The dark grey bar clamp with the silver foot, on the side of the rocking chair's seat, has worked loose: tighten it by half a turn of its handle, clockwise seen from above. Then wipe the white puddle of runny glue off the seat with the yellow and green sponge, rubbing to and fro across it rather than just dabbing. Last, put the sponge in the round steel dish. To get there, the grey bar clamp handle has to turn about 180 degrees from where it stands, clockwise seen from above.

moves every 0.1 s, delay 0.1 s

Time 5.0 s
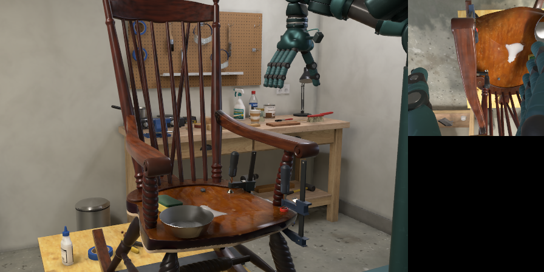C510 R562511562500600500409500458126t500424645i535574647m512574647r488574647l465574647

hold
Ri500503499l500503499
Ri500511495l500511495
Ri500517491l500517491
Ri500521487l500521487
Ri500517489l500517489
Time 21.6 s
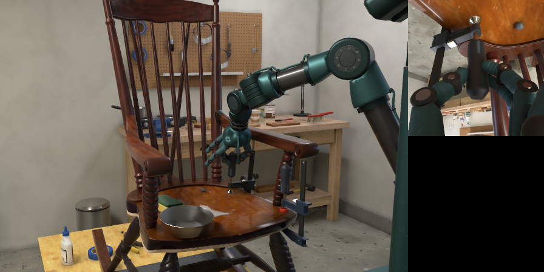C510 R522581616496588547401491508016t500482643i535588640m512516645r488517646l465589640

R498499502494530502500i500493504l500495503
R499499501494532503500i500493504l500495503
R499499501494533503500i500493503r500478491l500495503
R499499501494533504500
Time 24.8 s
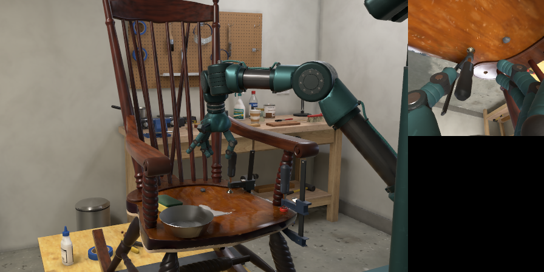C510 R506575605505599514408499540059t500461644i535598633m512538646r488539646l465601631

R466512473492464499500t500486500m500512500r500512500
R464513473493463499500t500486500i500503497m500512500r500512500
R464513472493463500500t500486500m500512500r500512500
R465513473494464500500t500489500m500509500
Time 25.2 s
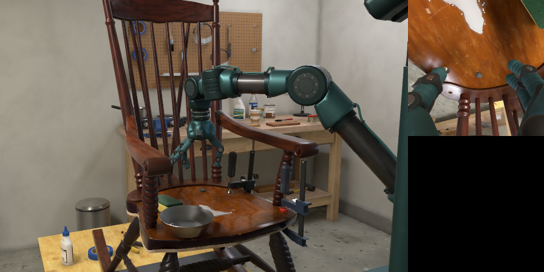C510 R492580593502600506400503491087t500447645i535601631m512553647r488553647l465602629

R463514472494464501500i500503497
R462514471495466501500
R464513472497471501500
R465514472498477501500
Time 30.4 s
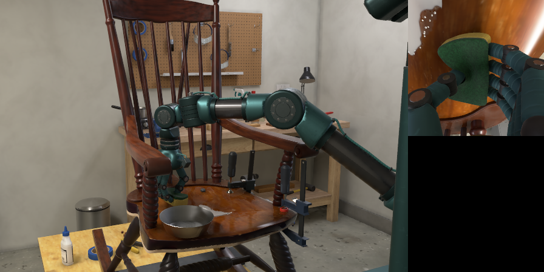C510 R471599580499600500416499445028t500475643i535519646m512521646r488521646l465520646

R517501514500531499500t500501500m500497500r500497500l500498500
R516501514500532500500t500502500i500498500
R516503514500530500500t500503500i500498500l500498500
R515509512500524500500t500504500i500499500m500497500
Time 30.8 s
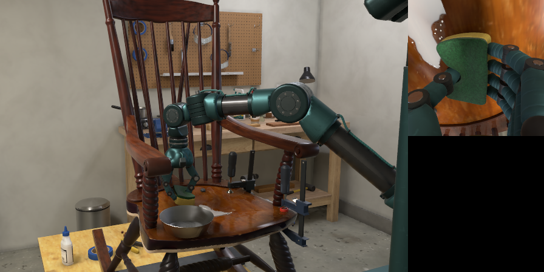C510 R478600586500600500401500485035t500468644i535520647m512522647r488522647l465521647

R513513511500518500500t500504499r500497499
R510516508m500498499
R506515505t500505499l500498499
R503509502500500500500
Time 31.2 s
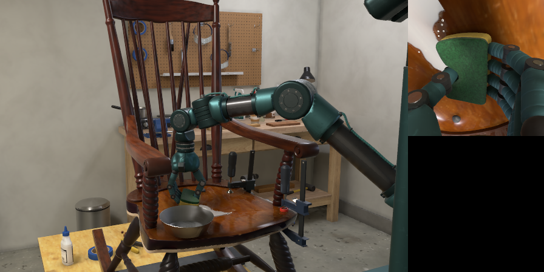C510 R482605590500600500400500506038t500465645i535521647m512522647r488522647l465522647

R501503501t500506499
hold
hold
Rr500497500
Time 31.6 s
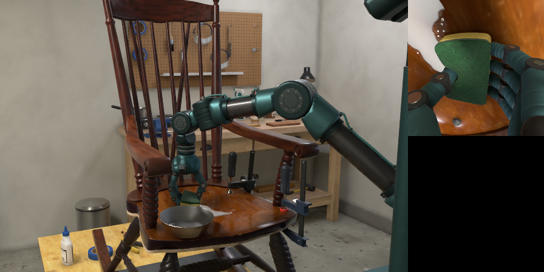C510 R483606591500600500400500506039t500465645i535521647m512523647r488522647l465522647

hold
Rt500506499
Rr500497499
R506501499
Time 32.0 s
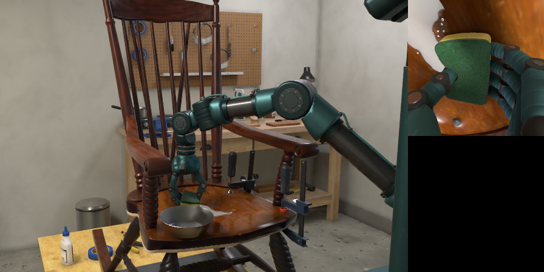C510 R483606591500600500400500506040t500465645i535521647m512523647r488523648l465523647

R519501498
R535500496
R547500495
R553500493
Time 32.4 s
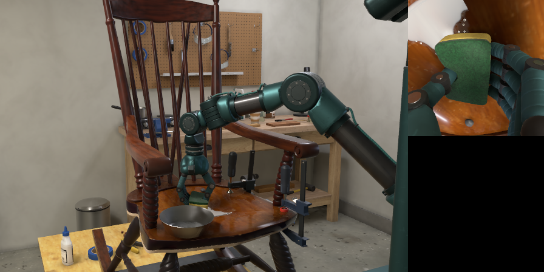C510 R492606590500600500400500506040t500465645i535522647m512523647r488523647l465523647

R555501493
R553501494
R547500495
R531500495
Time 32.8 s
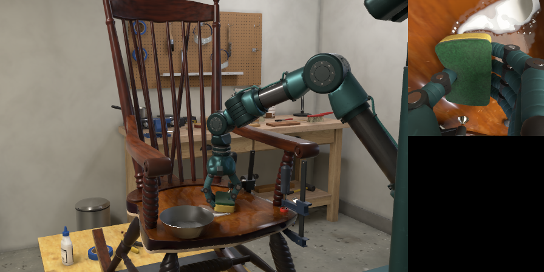C510 R513607587499600500400499506040t500465645i535522647m512523647r488523647l465523647

R500501496
R471502497
R452502497
R445501498
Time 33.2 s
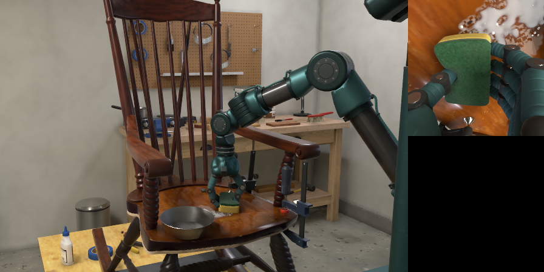C510 R512606586500600500400500506040t500465645i535522647m512523647r488523647l465523647

R442501497
R445501497
R450501497
R467501497
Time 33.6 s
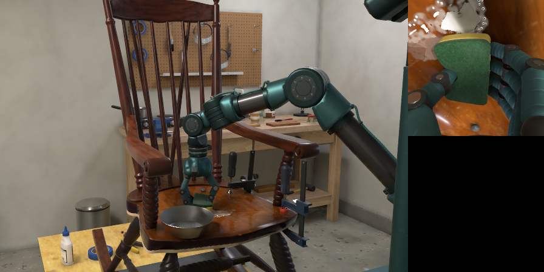C510 R490607585501600500400501506040t500465645i535522647m512523647r488523647l465523647

R498501495
R527500493
R545500491
R552501490
